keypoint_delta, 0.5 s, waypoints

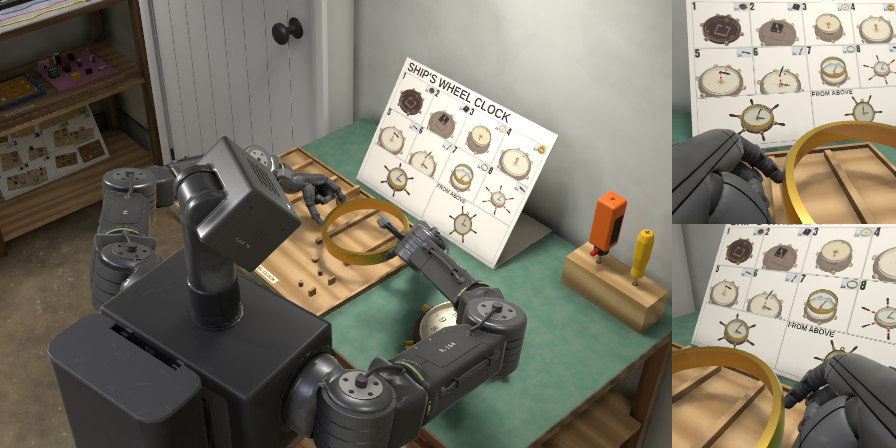R 120 1175 1395, -44 78 45, 65 -7 76, 41, tips 11 2 104, 12 75 106, 5 37 61, -8 34 54, -18 33 49. L -17 1179 1507, 54 76 -38, -64 7 -77, 41, tips 11 -3 105, 12 -76 105, 5 -37 61, -8 -34 54, -18 -33 49. Base. Camera 2054, 0 63 78, 100 1 0

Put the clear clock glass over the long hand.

R557492385507497517511501501t501500500i501500500m500500500r500500501l500500500 L588489413479500490484504473t501500500i501500500m500500500l500500501 B500500500
